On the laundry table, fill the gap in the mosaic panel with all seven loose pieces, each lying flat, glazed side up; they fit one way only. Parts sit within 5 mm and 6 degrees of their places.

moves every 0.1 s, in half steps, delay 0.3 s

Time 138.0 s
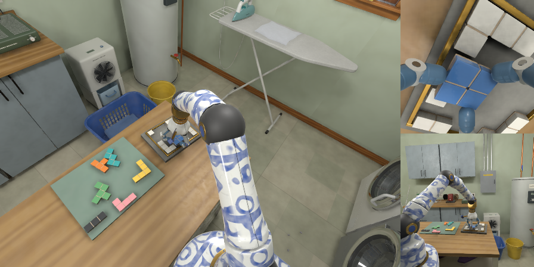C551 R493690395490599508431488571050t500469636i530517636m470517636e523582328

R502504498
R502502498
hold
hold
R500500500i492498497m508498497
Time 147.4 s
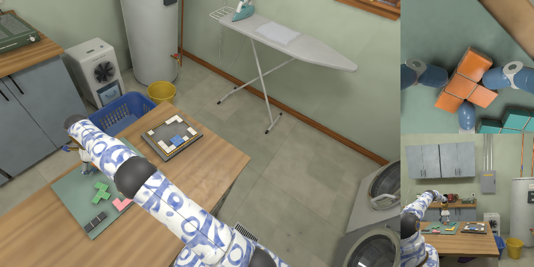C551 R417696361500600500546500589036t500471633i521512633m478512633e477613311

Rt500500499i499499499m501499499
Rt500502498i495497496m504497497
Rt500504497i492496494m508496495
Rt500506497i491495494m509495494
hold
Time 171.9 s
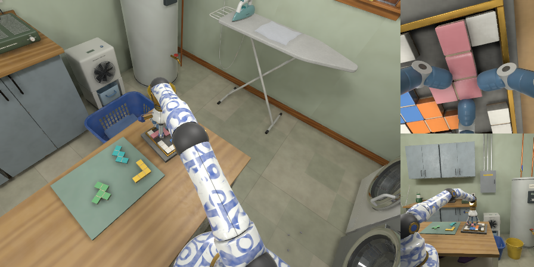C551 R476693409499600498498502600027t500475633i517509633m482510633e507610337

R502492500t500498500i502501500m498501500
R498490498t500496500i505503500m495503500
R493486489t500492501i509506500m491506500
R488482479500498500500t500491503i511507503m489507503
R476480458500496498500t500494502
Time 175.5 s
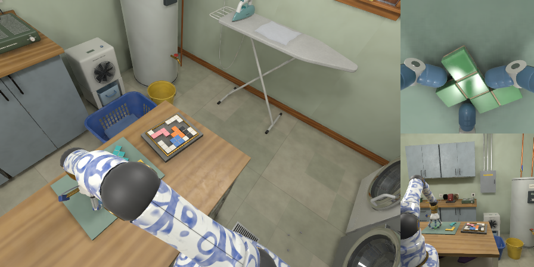C551 R428697330500600500479500598039t500470633i523513633m477514633e482586293

Rt500504500i501501499m500501500
Rt500504500
Rt500500499i497498499m503499499
Rt500502498i493496497m506497497
Rt500504497i490494495m509495495
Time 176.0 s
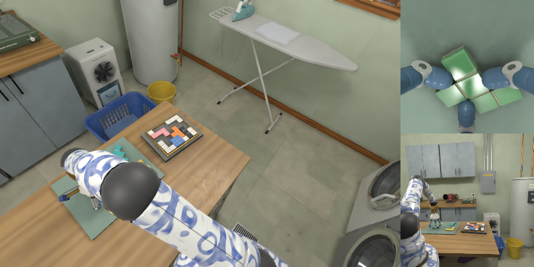C551 R428697330500600500479500598031t500476633i521512633m480511633e482586293

Rt500503498i493496497m507497497
R500494500i493497497
R500484500
R502474502500498500500m506499497
R507468507500496500500t500502499
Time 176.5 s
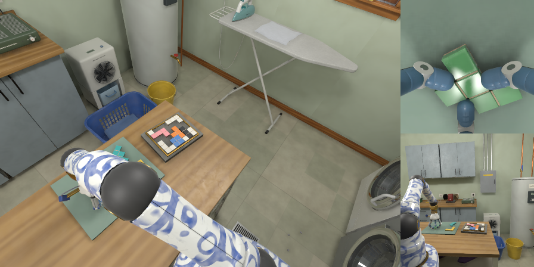C551 R428697330500600500479500598029t500477632i521511632m481509632e482586293

R518466522500490500500
R531468537498482500500t500503499i492496496m507498496
R545478556498474500500t500503498m508498495
R560486572500466500500t500504498i491495495m509497495
R569492581500460500500
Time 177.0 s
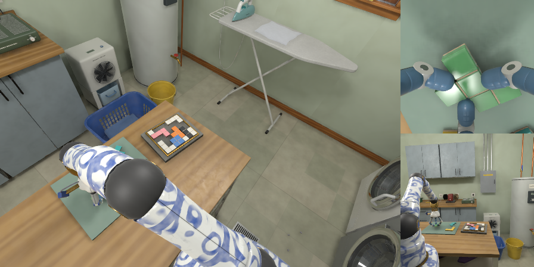C551 R430690333500600500475500597029t500477632i521511633m481510633e485583293

R572496587500458500500
R572500589500458500500
R572500587500458500500
R572500587500458500500
R572500589500458500500
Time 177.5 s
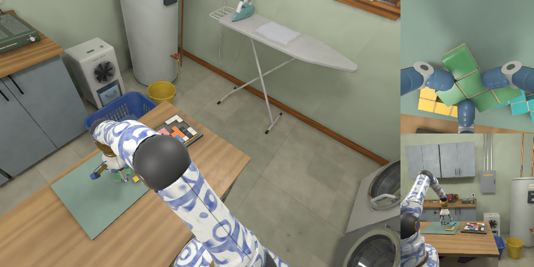C551 R448686355500600500441500581029t500477632i521511633m481510633e497580308

R572502589500458502500
R572504587500458502500
R569504581500462500500
R560508572500466500500
R547510557502472500500
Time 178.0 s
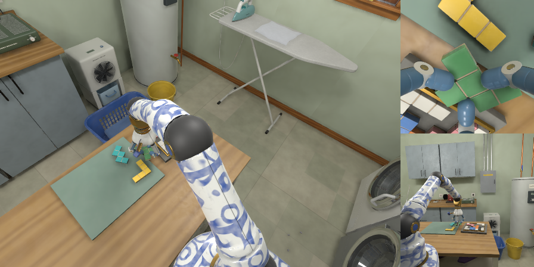C551 R466687378500600500416500554029t500477632i521511633m481510633e507583320

R533508537502482500500
R516504520502490500500
R505504509
hold
R500500500
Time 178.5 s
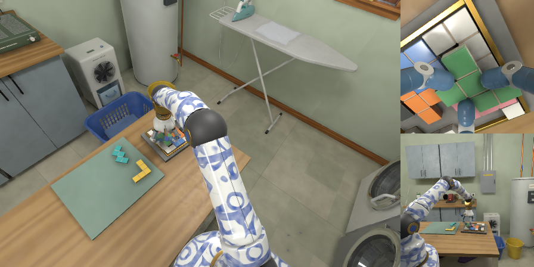C551 R481689395500600499404500528029t500477632i521511633m481510633e515590331

hold
hold
R500500500500500502500
R498504500499498506500
R498508500499498508500
R500508500
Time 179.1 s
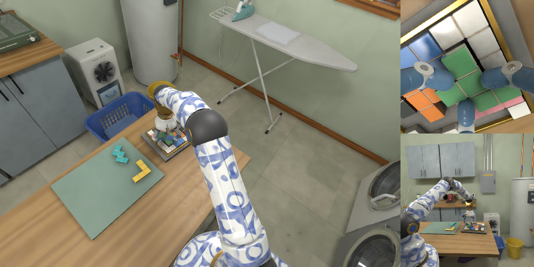C551 R481690397500600500403500526029t500477632i521511633m481510633e515591332

R500506500
R500506500
R502504500
hold
hold
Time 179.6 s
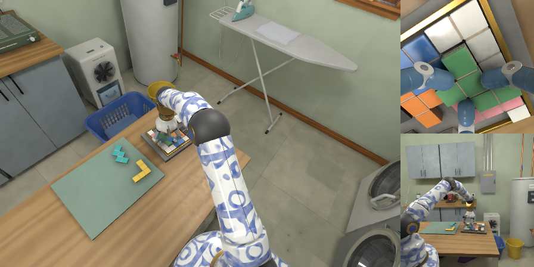C551 R481692397496600500403496525029t500477632i521511633m481510633e517591333

Rt500502499i492496496m507498496
R500496498t500501500i497499499m502499499
Rt500499500i501500500m499500500
R500496500t500498500i501501500m499501500
R500492500t500497500i502501500m498501500
R498490498t500494500i505503500m493504500
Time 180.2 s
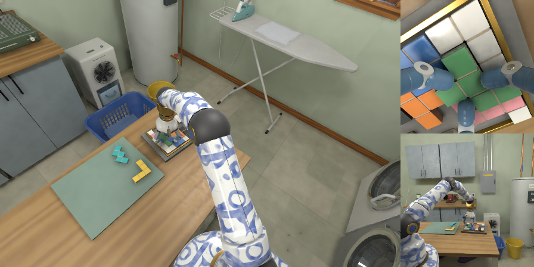C551 R481692396496600500403496525029t500477632i521511633m481510633e517591333

R497486492500504500500t500493500i506504500m492506500
R492482481500512500500
R483480462500522498500
R477480446500530498500
R470486429500540498500
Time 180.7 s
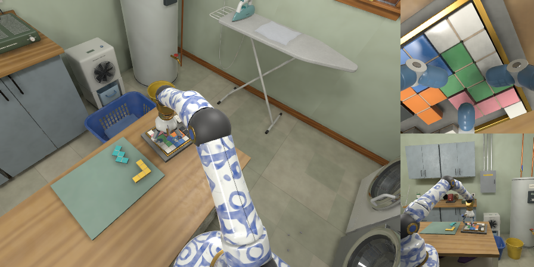C551 R480689394496600500404496529045t500469632i527515633m474515633e516589330

R465492420498546496500
R462500416498548496500
R462508414498550496500
R465514418498546498500
R468520429498542498500
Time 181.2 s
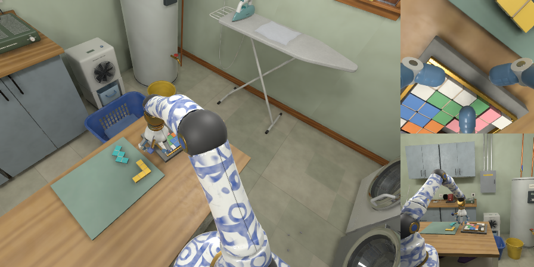C551 R473686377498600501420498560047t500468632i528516633m473516633e512580320

R477522446498532498500
R483522462498522498500
R492518479498512500500
R497512492
hold
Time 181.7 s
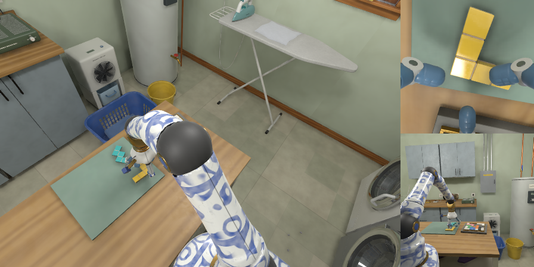C551 R465691358500600501448499585047t500468632i528516633m472516633e504576309

R500500500
hold
R500500500
Rt500502501i498499500m502498500
R502504500t500504501i496498500m504497500
R502508502t500504500i495498500
R502510502500498500500t500503500i495498500m505498500
R502512502t500506500i495498500m505498500
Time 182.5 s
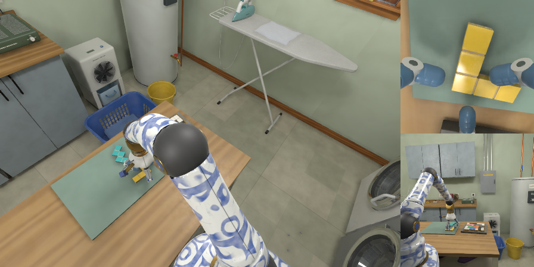C551 R464693356500600500451500587047t500469632i528515633m473516633e502576308

R502512502i495497500m504498500
R500510502i496497500m504497500
R500506500t500503500i496497500m504497500
Rt500503500i500499500m504497500
Rt500499500i499499500m501500500
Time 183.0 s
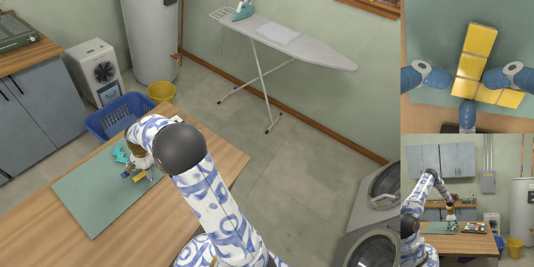C551 R465696357500600500450500587031t500476633i520512633m479512633e501578309

Rt500501498i496497497m504498497
Rt500503497i492495495m507496495
Rt500505497i490495494m509495495
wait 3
R500498500
R500492500m509496495
R500484500
R500476502500498500500
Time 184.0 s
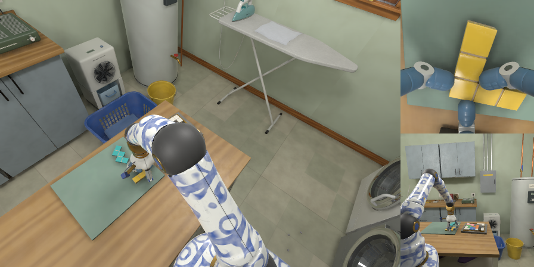C551 R464697357500600500450500587027t500478632i519510633m481510633e501578310

R501468508500494500500
R506464523500484500500
R508468539500470500500
R513478559498454500500
R515488578498442500500
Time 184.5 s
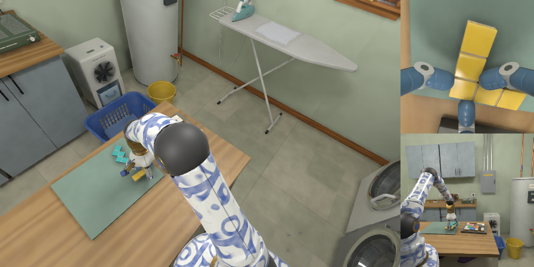C551 R465691358500600500446500584027t500478633i519510633m481510633e504576309

R518494590500434502500
R520498592500430502500
R519500594500430502500
R519500596502430502500
R519502594502428502500
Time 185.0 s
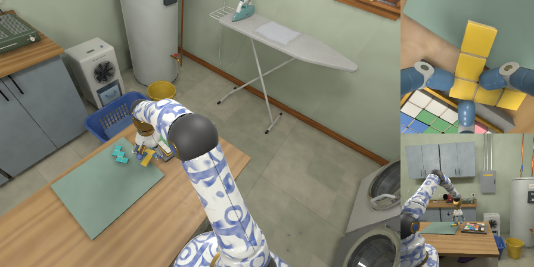C551 R468686375500600499415501553027t500478633i519510633m481510633e508581319

R520504592502428502500
R518506590502434502500
R515508580502440502500
R510510561502454502500
R506510541502470502500
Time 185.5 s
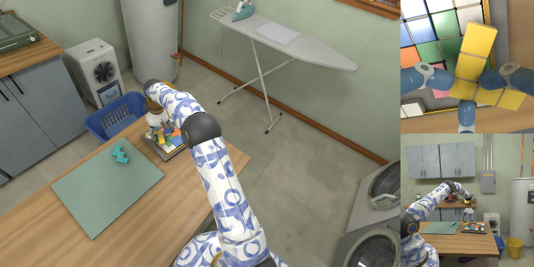C551 R474687404500600499402500480027t500478633i519510633m481510633e514605338

R504508522504484500500
R501506508504492500500
hold
hold
R498498502
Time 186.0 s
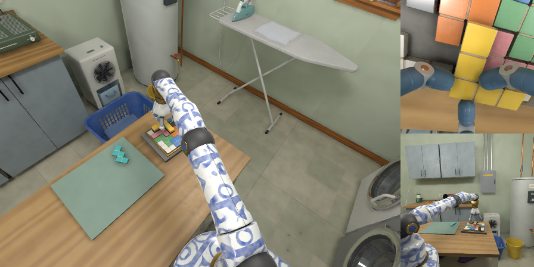C551 R476689416500600500413500451027t500478633i519510633m481510633e513622343

hold
hold
hold
R500504500500502498500
R498508500502502498500
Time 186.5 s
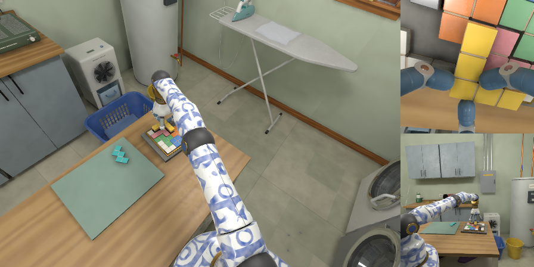C551 R476689417499600501414500450027t500478633i519510633m481510633e513622343

R496510500
R500506498
R500506500
R500506500
hold
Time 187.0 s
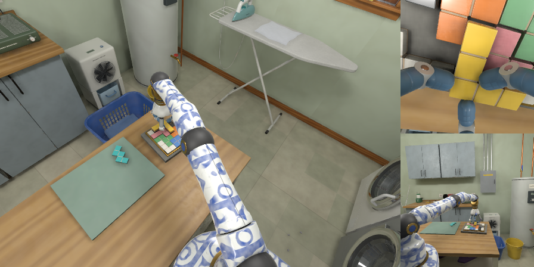C551 R476691417500600502413501450027t500478633i519510633m481510633e512621343

hold
Ri491495495m509497495
Rt500502499i496498498m504498498
R500496500t500499500i499500500m500500501
Ri501501500m499500500
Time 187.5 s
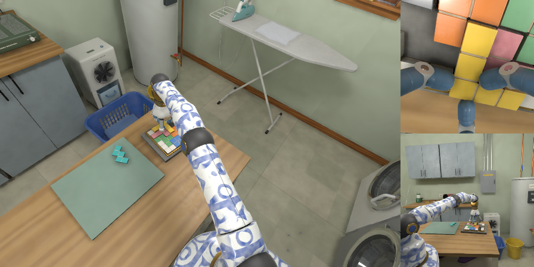C551 R476692417500600502413501450027t500478632i519510633m481510633e512622343

R500496500t500498500i502501500m498501500
R500494498t500495500i505503500m495503500
R498490498t500491501i509505500m491506500
R493484493t500490503i510506503m490507503
R483480486t500493503
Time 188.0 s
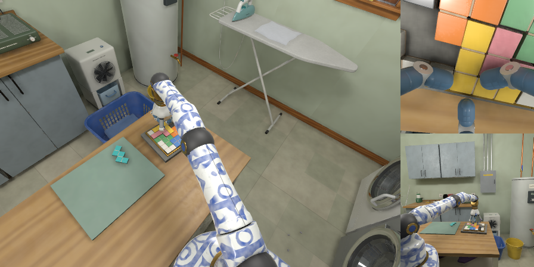C551 R476692417500600502413501450030t500476633i520511633m480510633e512622343

R467480471500502498500
R448482457500506498500i501501501
R433486446498506500500
R426492437498506502500
R422496434498508500500
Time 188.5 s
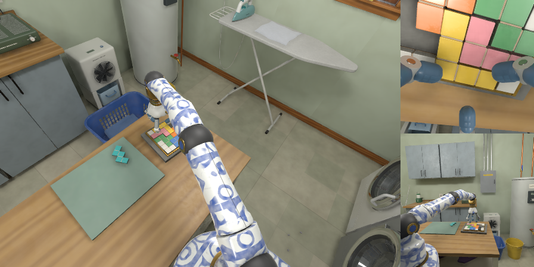C551 R470687412501600502413502452053t500465636i530517636m470517636e511616341

R420498432498508500500
R418504432498508500500
R420508434498506500500
R425512439500506502500
R433518444500506502500
